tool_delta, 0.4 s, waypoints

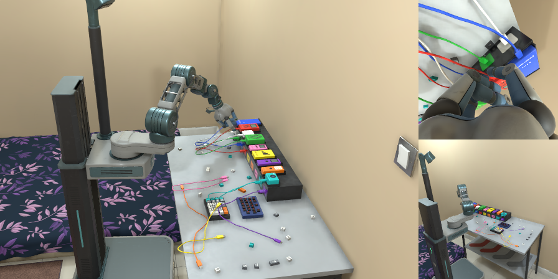R 149 1021 2104, 52 85 9, 84 -53 15, 0, tips 0 21 128, 10 0 156, 0 -19 95, -11 0 156. Base. Camera 1115, 1 46 89, 100 -2 0

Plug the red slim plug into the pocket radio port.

R499506503499500501500t500506494i496500501m500495503r509500499 B500500500
